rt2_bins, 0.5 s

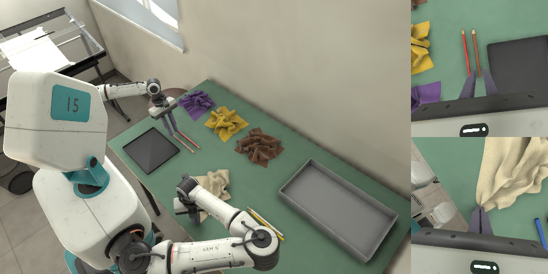R 290 -140 13, 1 0 -100, 81 -58 1, 2. L 503 278 47, 1 -28 -96, -100 0 -1, 22. Base. Camera 82 -532 1025, 40 52 -76, 74 -67 -7

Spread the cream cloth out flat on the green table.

0 128 128 128 128 128 128 248 102 76 138 147 123 101 193 128 128 128
